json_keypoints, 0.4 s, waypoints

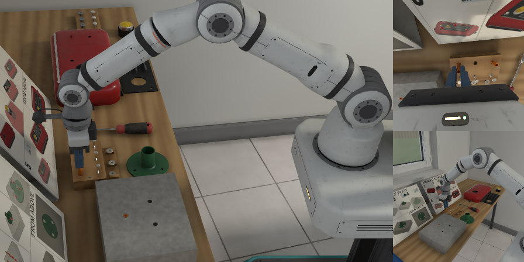R 725 -28 78, 1 0 -100, 18 -98 0, 9. Base. Camera 573 1061 1065, -10 -77 -63, -100 6 7
{"arm": {"points": [724.3, -28.3, 197.9, 722.9, -14.2, 77.9, 728.1, -42.5, 78.0]}, "base": [0.0, 0.0, 0.000]}

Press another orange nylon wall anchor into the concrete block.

{"arm": {"points": [696.9, 0.7, 257.4, 696.4, 10.1, 137.4, 700.0, -9.6, 137.5]}, "base": [1.2, 0.0, 0.000]}
